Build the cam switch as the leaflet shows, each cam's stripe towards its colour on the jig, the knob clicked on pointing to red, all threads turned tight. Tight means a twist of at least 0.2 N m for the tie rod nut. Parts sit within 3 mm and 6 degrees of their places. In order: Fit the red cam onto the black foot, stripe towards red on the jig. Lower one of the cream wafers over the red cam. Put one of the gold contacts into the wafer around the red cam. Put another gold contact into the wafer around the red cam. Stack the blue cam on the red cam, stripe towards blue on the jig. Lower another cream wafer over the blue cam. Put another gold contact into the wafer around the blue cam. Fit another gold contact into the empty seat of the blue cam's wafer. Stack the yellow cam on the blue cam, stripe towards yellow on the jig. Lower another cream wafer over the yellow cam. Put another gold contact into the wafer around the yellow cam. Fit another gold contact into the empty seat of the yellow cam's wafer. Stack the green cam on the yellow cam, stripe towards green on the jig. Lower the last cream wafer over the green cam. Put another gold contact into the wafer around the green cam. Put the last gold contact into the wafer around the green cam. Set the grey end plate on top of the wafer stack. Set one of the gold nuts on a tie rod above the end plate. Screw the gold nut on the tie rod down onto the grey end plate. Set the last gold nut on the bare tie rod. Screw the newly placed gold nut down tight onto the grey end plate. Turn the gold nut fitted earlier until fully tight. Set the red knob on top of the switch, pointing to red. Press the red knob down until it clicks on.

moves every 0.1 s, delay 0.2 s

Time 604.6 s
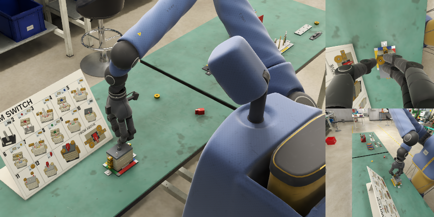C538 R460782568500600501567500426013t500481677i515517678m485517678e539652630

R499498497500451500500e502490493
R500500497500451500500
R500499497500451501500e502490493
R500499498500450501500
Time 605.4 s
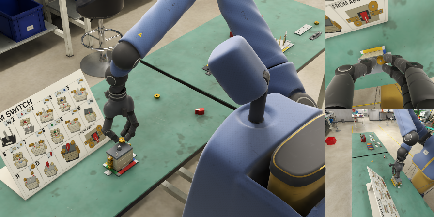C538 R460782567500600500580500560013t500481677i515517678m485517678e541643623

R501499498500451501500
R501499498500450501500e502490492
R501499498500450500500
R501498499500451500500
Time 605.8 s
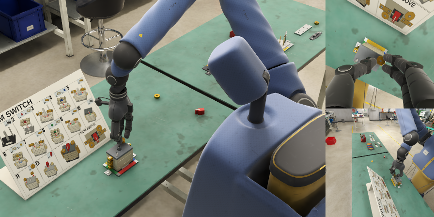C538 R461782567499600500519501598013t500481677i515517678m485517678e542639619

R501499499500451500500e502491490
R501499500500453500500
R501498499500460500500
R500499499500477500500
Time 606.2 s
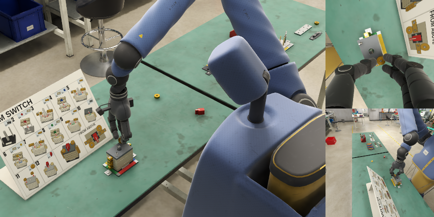C538 R461782567500600499448501586013t500481677i515517678m485517678e542634614

hold
hold
hold
R500501498501500501500t500501500i500498500m500499500
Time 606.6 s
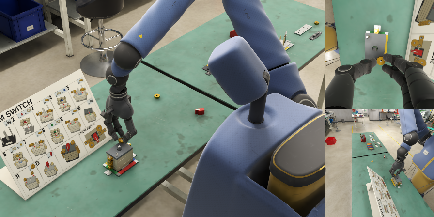C538 R461782567500600499426501567013t500481677i515517678m485517678e542632612

R500503498501503501500t500504499i500496499m500497499
R500503498501519500500t500501500i500499500m500499500e496505503
R499501498500536500500t500504499i500497499m500497499
R499500498500545500500t500501500i500499500m500499500e497510511
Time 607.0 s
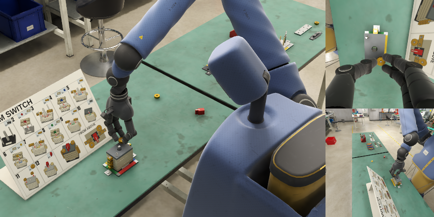C538 R461783567500600500430500571010t500483676i515515678m485516678e542632612

R499500499500549500500i500499500m500498500
R498500499500550500500i500501500
R499500499500550499500i500501500e497513511
R499500499500550499500m500498500
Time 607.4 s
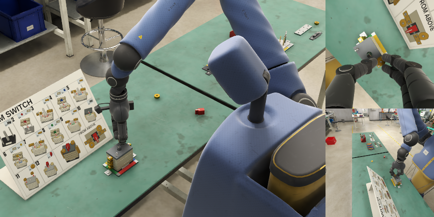C538 R461783567500600500489500599009t500483677i515514678m485516678e541636615

R499501499500550500500i500501501e497512510
R499500499500550500500
R499500499501549500500
R499500499501549500500e497513510
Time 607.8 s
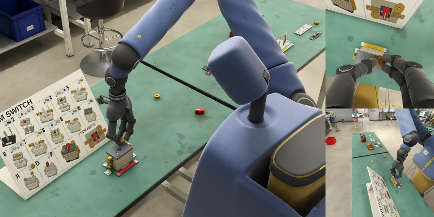C538 R460783567500600500559500580009t500483677i515515678m485515678e540640620

R499500499500549500500m500498499
R500500500500549499500t500501500e499513511
R500500500500549499500m500497499
R500500500500550500500e499512510
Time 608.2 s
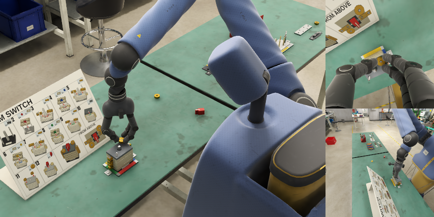C538 R460783568500600500598500520009t500483677i515516679m485515678e539646624

R500500500500550500500i500499499
R501500499500549500500
R501500499500550500500e499513509
R501500500500550499500
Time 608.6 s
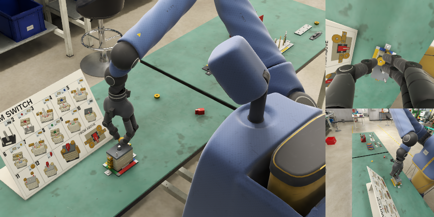C538 R460783568500600499586500449009t500483677i515515678m485515678e539650629

R501500499500549499500t500502500i500499500e499512508
R501500499500549499500m500498499
R501500498500549500500e499512508
R502501498500549500500t500502499
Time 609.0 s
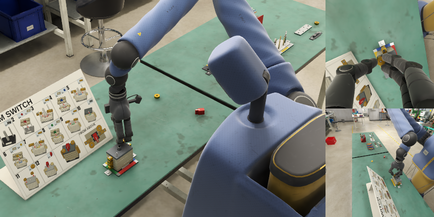C538 R461783568500600499529499404009t500483677i515515678m485514678e539655632

R502501498500549499500e499511507
R501501498500548499500
R501501498500547499500m500500501
R501501497500547500500t500502499m500501500e499511507
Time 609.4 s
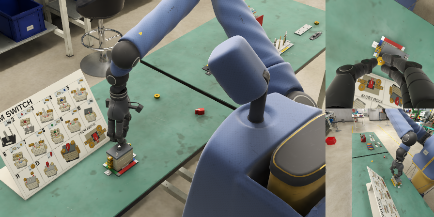C538 R461783568500600499458499409008t500483677i515515678m485513677e539659635

R501501497500547500500
R501501497500547500500m500501500
R500501497500547499500e498510505
R500500497500547499500t500503499m500501501
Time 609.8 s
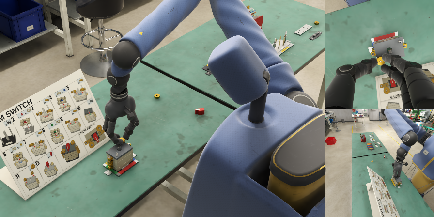C538 R461783568499600499409499458008t500483677i515514678m485514677e539663638

R500500497500542500500
R500501497500525500500m500501501
Ri500501501m500501501
hold
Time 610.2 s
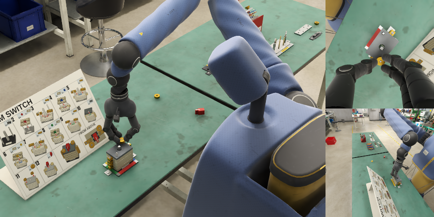C538 R462783568499600500402499520008t500484677i515514678m485514678e538667639

Rm500501501
R500500498t500500499i500503500m500504500
R500497498t500499499i500504500m500505500
R499494498500495500500i500504500e503495499
R500495499501479500500t500498500i500502500m500502500e503491497
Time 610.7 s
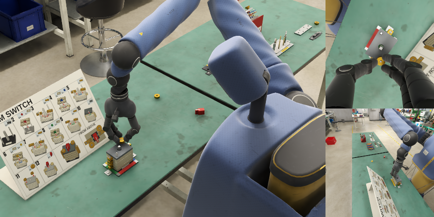C538 R462783568500600500403500523009t500484676i515515678m485516678e538667640

R501497499501463500500t500498501i500499500m500499500e502492496
R500498499500455500500i500499500
R499499500500453500500e503493497
R499499501500453500500
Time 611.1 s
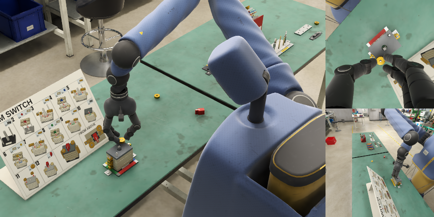C538 R462781568500600500401500485014t500482676i515518678m485518678e538664638

R499499500500453500500
R499499499500453500500e502492496
R499499499500453500500
R499498499500453501500
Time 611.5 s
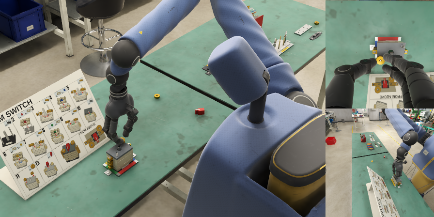C538 R461781568500600500434500425014t500481676i515517678m485517678e539661636

R499499499500453501500e502492495
R499499499501453500500
R499499498501452500500
R499500498500451500500e501492495
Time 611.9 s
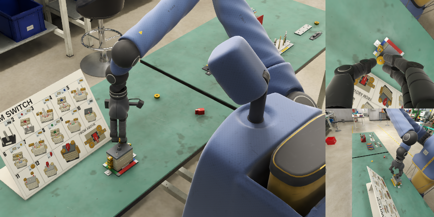C538 R461781569500600500499500400014t500481676i515517678m485517678e540657634

R499499499500451500500
R499498498500451501500e502491494
R499499498500451501500
R500499497500451500500e501491493
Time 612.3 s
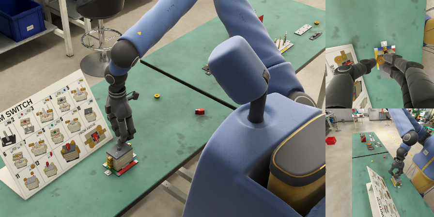C538 R460781568500600500566500425014t500481676i515517678m485517678e540652631

R500499497500450500500
R500499497500450500500e501490492
R500499498500451500500
R500498498500451501500e501489491
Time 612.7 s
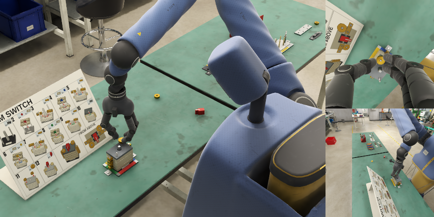C538 R460781568500600500599500489014t500481676i515517678m485517678e540648627

R500499498500451501500
R501499497500451501500
R501499498500451500500e501491491
R501499498500450500500
